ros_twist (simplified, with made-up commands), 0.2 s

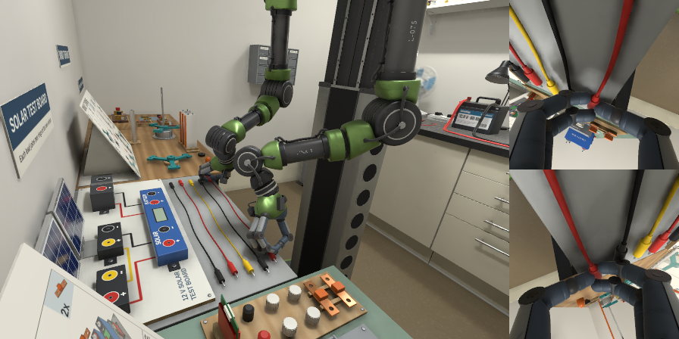R 306 -234 7, 26 -61 -74, 94 0 33, 0, tips 0 -8 128, 12 13 131, -12 3 127. L 307 226 7, 27 61 -74, -94 0 -34, 1, tips 0 9 128, 12 -12 131, -12 -5 128. Base. Camera 608 632 421, -46 -80 -37, -88 47 8

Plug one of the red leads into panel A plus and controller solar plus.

right_twist: {linear: {x: 0.067, y: 0.037, z: 0.089}, angular: {x: 0.29, y: -0.15, z: -0.13}}
right_gripper: {position: 0.000}
right_thumb: {thumb_x: 0.000, thumb_y: 0.009, thumb_z: -0.004}
right_index: {index_x: 0.000, index_y: -0.005, index_z: -0.005}
right_middle: {middle_x: 0.000, middle_y: -0.007, middle_z: -0.001}
left_twist: {linear: {x: 0.052, y: -0.001, z: 0.073}, angular: {x: -0.35, y: -0.11, z: 0.18}}
left_gripper: {position: 0.000}
left_thumb: {thumb_x: 0.000, thumb_y: 0.000, thumb_z: 0.000}
left_index: {index_x: 0.000, index_y: 0.007, index_z: -0.003}
left_middle: {middle_x: 0.000, middle_y: 0.005, middle_z: -0.002}
cmd_vel: {linear: {x: 0.000, y: 0.000}, angular: {z: 0.00}}
